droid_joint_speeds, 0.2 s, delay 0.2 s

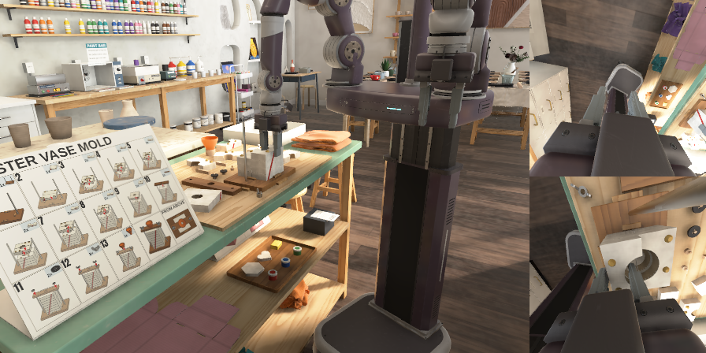R joints 17 16 48 112 -2 3 -35, 307 -266 972, 1 -1 -100, 34 -94 1, 38. L joints 20 -3 30 112 0 43 0, 340 289 1155, -1 -1 -100, 35 -94 0, 42. Torso joints 849. Base. Camera 1047 649 1307, -58 -74 -34, -78 62 -3

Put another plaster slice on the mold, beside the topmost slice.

[0.34, -0.15, -0.23, 0.05, 0.14, 0.37, -0.43, 0.60, -0.01, 0.00, 0.00, -0.01, 0.00, 0.00, 0.01, 0.55, 0.000, 0.000, 0.000, 0.00]
